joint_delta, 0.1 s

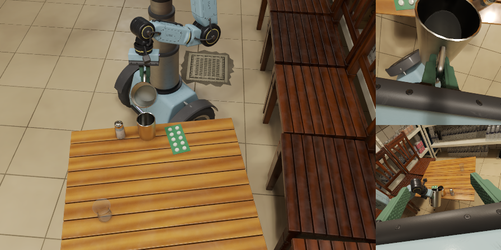R joints 49 22 -11 122 -91 86 -2, 397 -64 1204, 18 93 -32, 97 -22 -10, 110. L joints -10 8 -5 129 -3 -111 -127, 295 272 769, 14 16 -98, 75 -66 0, 10. Torso joints 279. Camera 841 1124 1734, -42 -46 -78, -76 65 2

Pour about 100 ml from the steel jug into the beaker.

L510502522501528483490490
